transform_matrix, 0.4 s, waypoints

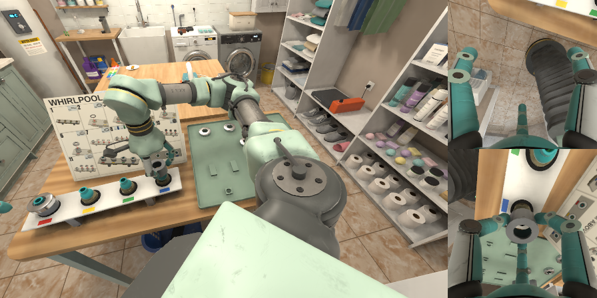R 420 -263 132, 0 0 -100, 59 -81 0, 44, tips 0 -31 146, 26 15 146, -26 15 146. L 483 88 261, 0 0 -100, 0 -100 0, 142, tips 0 82 147, 71 -41 147, -71 -41 147. Base. Head -59 45. Camera 68 -71 558, 36 -61 -71, -86 -51 0
right matrix: 0.811 0.586 -0.002 0.420 0.586 -0.811 -0.002 -0.263 -0.003 0.000 -1.000 0.132; gripper: 0.044; thumb: 0.000 -0.031 0.146; index: 0.026 0.015 0.146; middle: -0.026 0.015 0.146
left matrix: 1.000 0.001 -0.002 0.483 0.001 -1.000 0.001 0.088 -0.002 -0.001 -1.000 0.261; gripper: 0.142; thumb: 0.000 0.082 0.147; index: 0.071 -0.041 0.147; middle: -0.071 -0.041 0.147
base: 0.000 0.000 0.000
head: -1.034 0.785

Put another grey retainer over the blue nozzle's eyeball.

right matrix: 0.811 0.585 -0.002 0.420 0.585 -0.811 -0.002 -0.264 -0.003 0.001 -1.000 0.096; gripper: 0.030; thumb: 0.000 -0.018 0.142; index: 0.009 0.006 0.139; middle: -0.008 0.005 0.139
left matrix: 1.000 0.001 -0.002 0.483 0.001 -1.000 0.002 0.088 -0.002 -0.002 -1.000 0.261
